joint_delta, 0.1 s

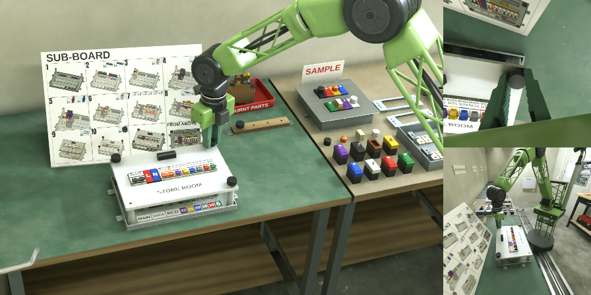R joints 0 40 92 0 48 14, 913 7 76, 0 0 -100, -23 -97 0, 22. Torso joints 566. Base. Camera 176 1213 1165, 40 -68 -61, -84 -54 5

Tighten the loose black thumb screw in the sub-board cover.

R501500499503500703487 B500500500
